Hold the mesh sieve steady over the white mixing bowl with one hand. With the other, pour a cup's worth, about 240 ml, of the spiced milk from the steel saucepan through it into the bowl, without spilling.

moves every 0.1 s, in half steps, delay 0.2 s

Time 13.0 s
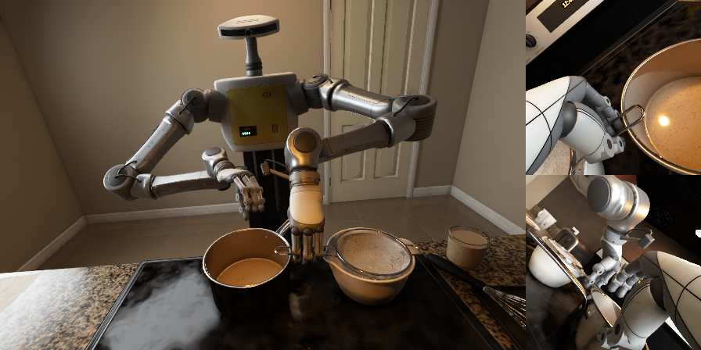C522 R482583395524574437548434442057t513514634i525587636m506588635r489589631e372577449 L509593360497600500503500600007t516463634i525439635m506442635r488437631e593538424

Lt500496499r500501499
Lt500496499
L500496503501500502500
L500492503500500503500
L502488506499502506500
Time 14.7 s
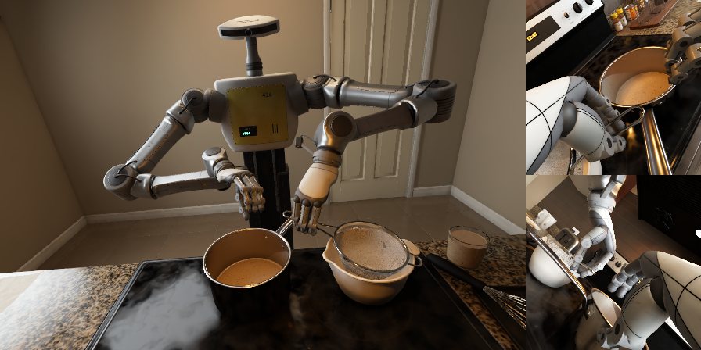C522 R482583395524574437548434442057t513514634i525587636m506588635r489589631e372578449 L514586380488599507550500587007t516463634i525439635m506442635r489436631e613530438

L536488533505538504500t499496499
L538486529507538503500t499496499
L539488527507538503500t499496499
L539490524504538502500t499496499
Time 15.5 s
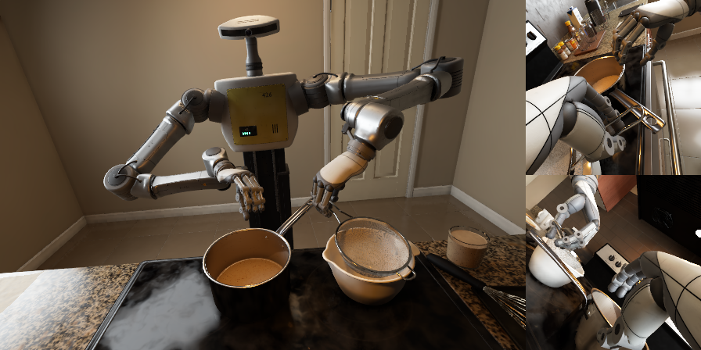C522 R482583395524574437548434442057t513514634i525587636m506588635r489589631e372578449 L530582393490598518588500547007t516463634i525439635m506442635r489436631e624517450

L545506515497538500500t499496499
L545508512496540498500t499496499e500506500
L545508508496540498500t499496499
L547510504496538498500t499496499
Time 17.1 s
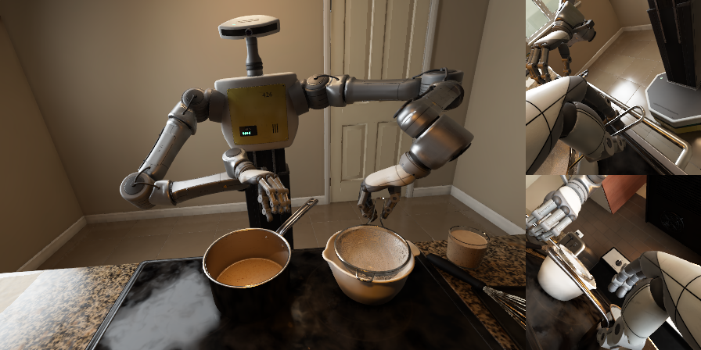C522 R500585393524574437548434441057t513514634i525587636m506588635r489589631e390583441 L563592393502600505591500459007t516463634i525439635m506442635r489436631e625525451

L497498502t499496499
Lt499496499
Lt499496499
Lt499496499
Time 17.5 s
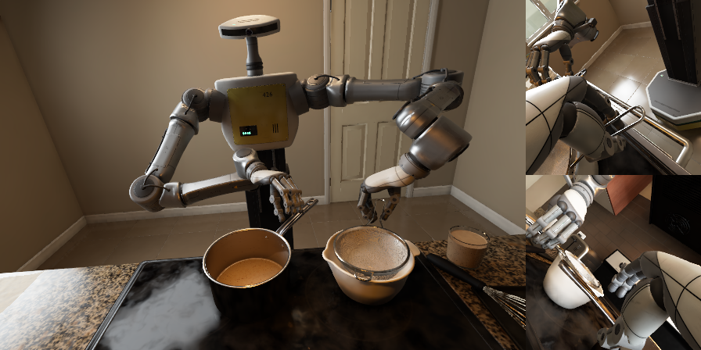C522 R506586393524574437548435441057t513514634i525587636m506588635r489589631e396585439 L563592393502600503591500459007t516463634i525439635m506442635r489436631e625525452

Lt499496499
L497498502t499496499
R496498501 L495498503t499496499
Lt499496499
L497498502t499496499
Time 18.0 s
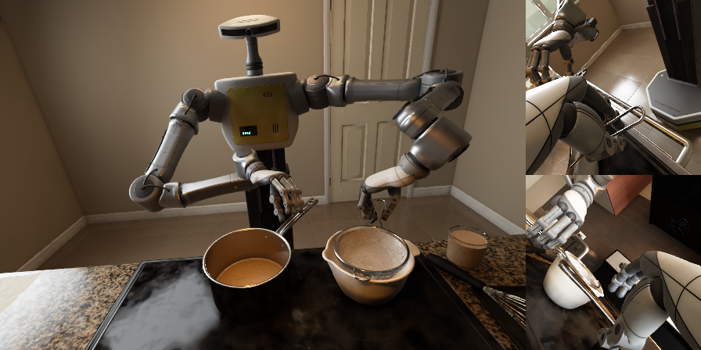C522 R506586393524574437548434442057t513514634i525587636m506588635r489589631e396585439 L563593393502600503591500459007t516463634i525439635m506442635r489436631e625525452

Lt499496499
Lt499496499
R499504498 Lt499496499
R501514492 Lt499496499
R507530478 Lt499496499
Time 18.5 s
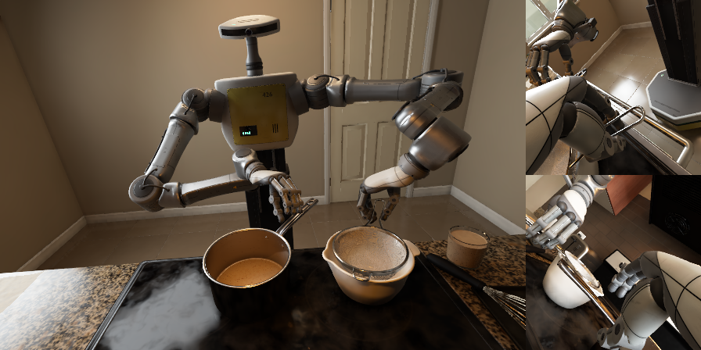C522 R506586393524574437548434442057t513514634i525587636m506588635r489589631e395585439 L563593393502600503591500459007t516463634i525439635m506442635r489436631e625525452

R510546466 Lt499496499
R511554457e508510504 Lt499496499
R511552460e508508501 Lt499496499
R510544469e511508502 Lt499496499
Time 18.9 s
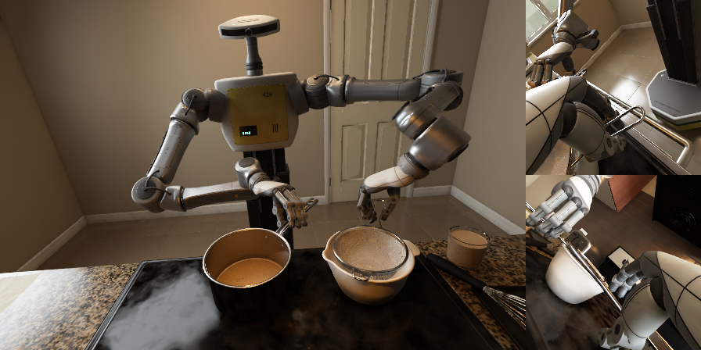C522 R508594387524574437548434441057t513514634i525587636m506588635r489589631e397587440 L563593393502600503591500459007t516463634i525439635m506442635r489436631e625525452

R507534478 Lt499496499
R504524485 Lt499496499
R502516489 Lt499496499
R500508493 Lt499496499
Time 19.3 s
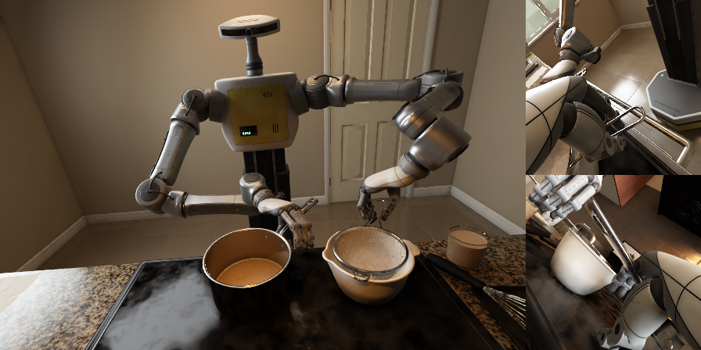C522 R510603380524574437548435441057t513514634i525587636m506588635r489588631e399589441 L563593393502600503591500459007t516463634i525439635m506442635r489436631e625525452

Lt499496499
Lt499496499
Lt499496499
Lt498496499
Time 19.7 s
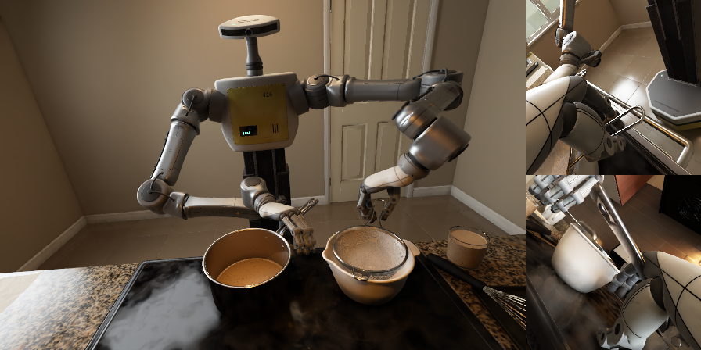C522 R510605378524574437548435441057t513514634i525587636m506588635r489589631e400589441 L563593394502600503591500459007t516463634i525440635m506442635r489436631e625525452

Rt500503501i500504500 Lt498496499
Rt504523501i501521498m500513502r500505500 Lt498496499
Rt509553493i503544488m500540499r499516500 Lt498496499
Rt514575476i503552479m499563485r496542494 Lt498496499
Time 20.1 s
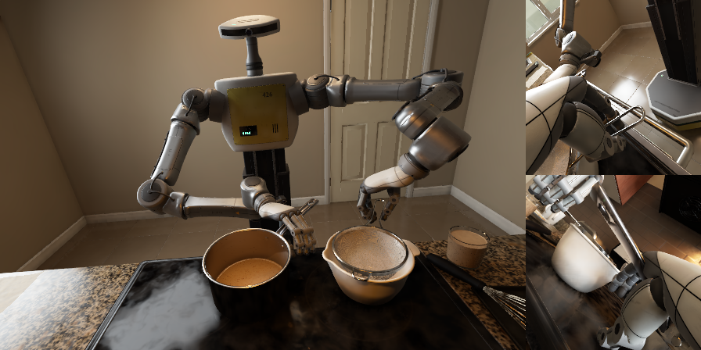C522 R510605378524574437548435441057t513516634i525590636m506588635r489589631e400589441 L563593393502600503591500459007t516463634i525440635m506442635r489436631e625525452

Rt514568468i503544473m498557479r493557479 Lt498496499
Rt510544471i501525480r493548475 Lt498496499
Ri501511489m499513490 Lt498496499
R500496503t502508492i500501499m500503497 Lt498495499i499504499m500501500
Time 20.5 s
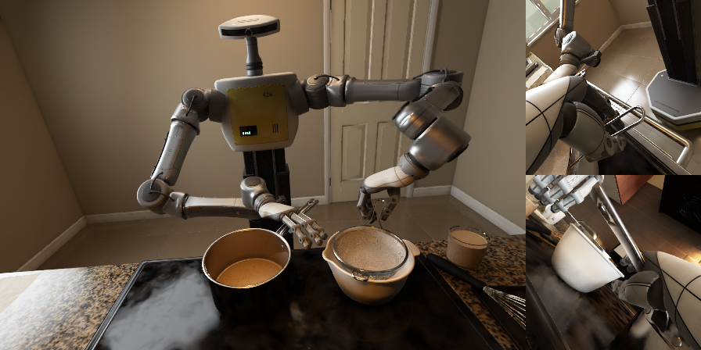C522 R510605378524574437548435441041t528596610i529650610m505657619r483646615e400590441 L563593393502600503591500459007t516463634i525440635m506442635r489436631e625525452

Rt501503497i499482512m500491505r500498501 Lt498495499
Rt500499501i497457515m500465514r502478514 Lt498495499
Ri497449507m500443508r504451516 Lt498495498
Rt500500499i498457497m500445497r504441505 Lt498495498
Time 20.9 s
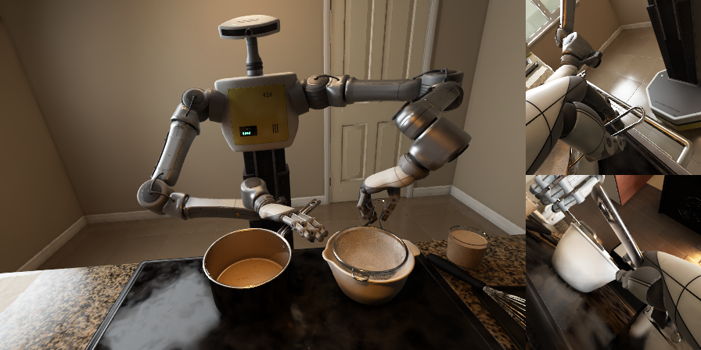C522 R511605378524573437548434442035t529598609i528642615m505654620r481652609e400590442 L563593393502600503591500459006t516464634i525440636m506442635r489436631e625525452

Rt500500499i499477494m500467493r503455495 Lt498495498
Lt498495499
Rt500500498i500489498m500495498r500493496 Lt498495499
Ri500490498r500497498 Lt498495499
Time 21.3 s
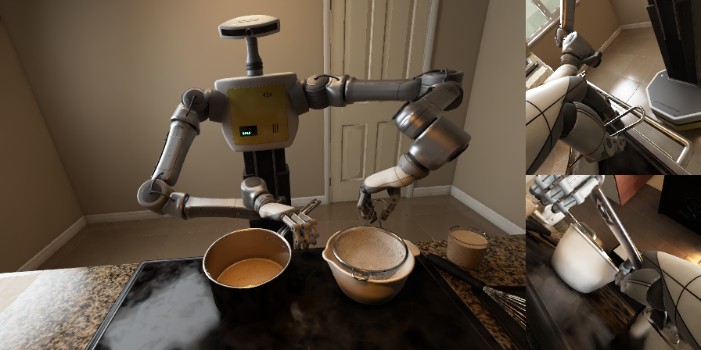C522 R511605378524573437548434442000t528594611i525602618m505594622r486589617e400590442 L563593393502600503591500459006t516463634i525440636m506443635r489436631e625525452

Rt500500498i499477491m501487493r501487493 Lt498495499
Ri499474488m501484491r501484491 Lt498495499
Rm500485491r501486491 Lt498495499
Rt501501497i500478490m500487490r500488490 Lt498495499
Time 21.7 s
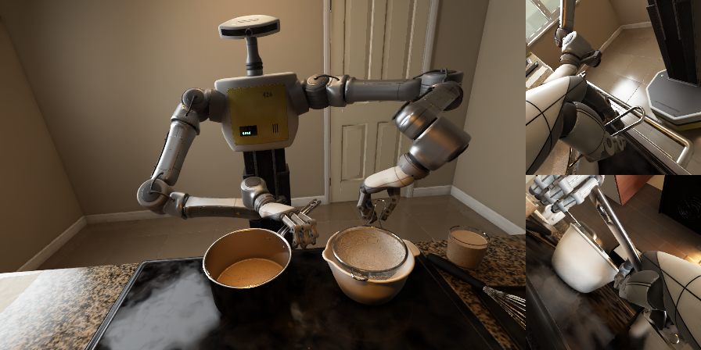C522 R511605378524574437548434441000t527591612i525599617m505585618r486579612e400590441 L563593393502600503591500459006t516463634i525440636m506443635r489436631e625525452

Ri500479491m500489489r500490489 Lt498495498
Rt500501496i500480491m500490488r500490489 Lt498495498
Ri501494499m500492488r500492488 Lt498495498
Rt501501497i501495499m500493488r500493488 Lt498495499
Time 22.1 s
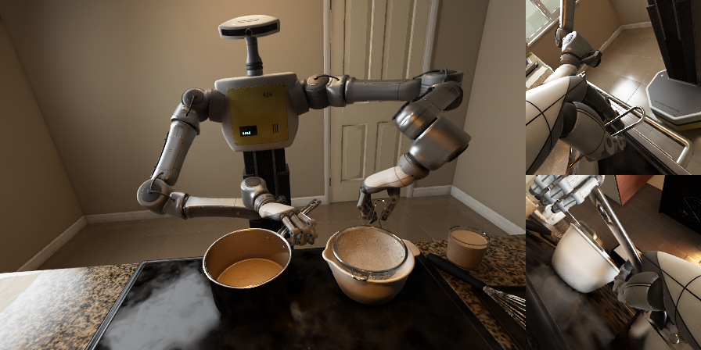C522 R511605378524574437548435441000t527589611i524597615m506567604r487563598e400589441 L563593393502600503591500459006t516463634i525440636m506443635r489436631e625525452

Ri501496500m500493487r500494488 Lt498496499
Rt500501497i500496499m500493487r500494487 Lt498496499
Rm500493487r500494487 Lt498495499
Rt500501497i500495495m500499499r500500499 Lt498495499
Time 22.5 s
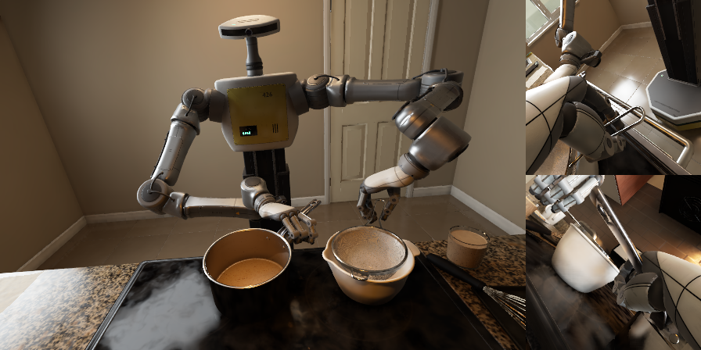C522 R511605378524574437548435441000t527587610i524597615m505558588r487554583e400589441 L563593393502600503591500459006t516463634i525440635m506443635r489436631e625525452

Rt501503498i501493495m500501500r500501500 Lt498495499
Rt501505497i501491495m500500499r501500500 Lt498495499
Rt501507497i501489496m500500499r500500499 Lt498495499
Rt502508495i500487496m500500498r500500499 Lt498495498
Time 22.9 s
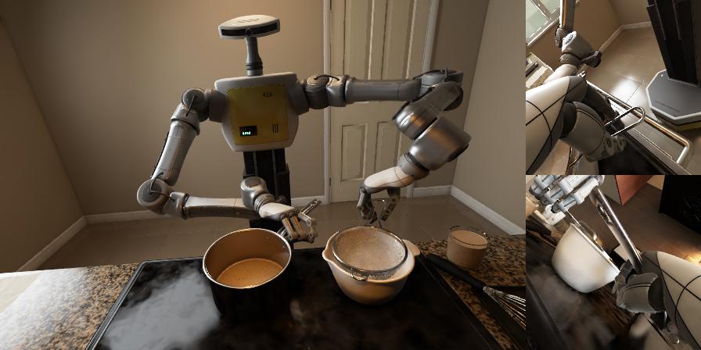C522 R511605378524574437548435441000t527588609i524598612m505555582r487551577e400590441 L563593393502600503591500459006t516463634i525440635m506443635r489436631e625525452

Rt502509494i500486495m500500498r500500498 Lt498495498
Rt502509493i500485495r500500498 Lt498495498
Rt502509493i501484495m500500497r500500498 Lt498495499
Rm500500497r500500498 Lt498496499
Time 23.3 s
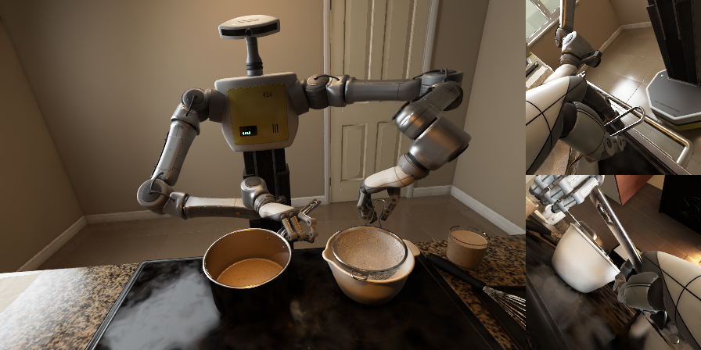C522 R511605378524574437548435441000t527591609i524599612m505555579r487551576e400590441 L563593393502600503591500459006t516463634i525440635m506443635r489436631e625525452

Rt502509493m500500497 Lt498496499
Ri501482495m500500497r500500498 Lt498495499
R497498502500500500500t502508492m500500497r500500498 Lt498495499
Rm500500497 Lt498495499
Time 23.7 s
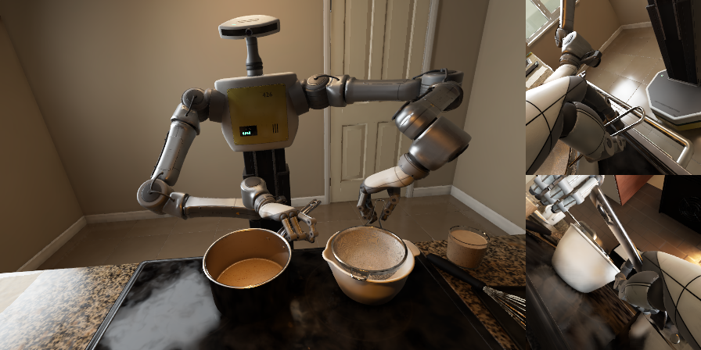C522 R511605378524574437548434441000t528593609i524601612m505555576r487550575e400590441 L563593393502600503591500459006t516463634i525440635m506443635r489436631e625525452

Rt502508492i501480495m500500497r500500498 Lt498495499
Rm500500497r500500498 Lt498495499
R497496502501500502500 Lt498495498
R496494505505500507500m500500497r500500498 Lt498495498
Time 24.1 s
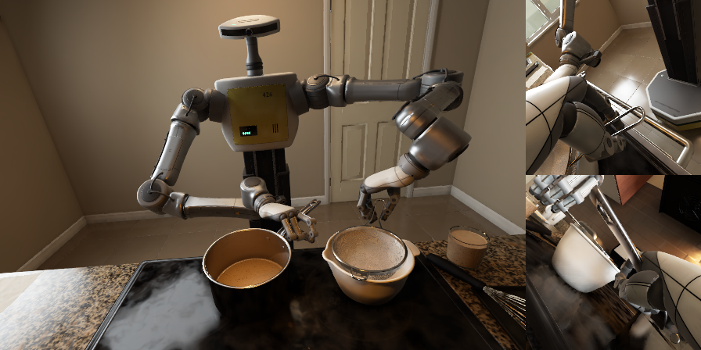C522 R510605378524574437548435441000t528593609i524601612m505555572r487550574e400590441 L563593393502600503591500459006t516463634i525440635m506443635r489436631e625525452

R496490505507500510500r500500498 Lt498495498
R495486506511500512500 Lt498495499
R491482509513500515500m500500497r500500497 Lt498496499
R491480511516500518500 Lt498496499
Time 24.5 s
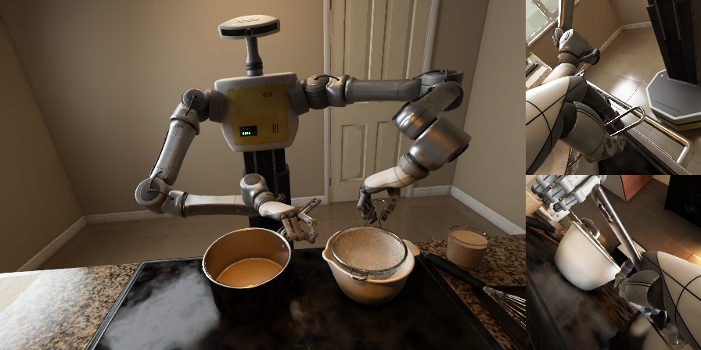C522 R510605379521578441550439439000t528593610i524601612m505554570r487549573e400588440 L563593393502600503591500459006t516463634i525440635m506443635r489436631e625525452

R489478513517500520500e507450458 Lt498495499
R489476513517502520500m500500497e510448459 Lt498495499
R491472511514502520500 Lt498495499
R493464510513500518500 Lt498495499
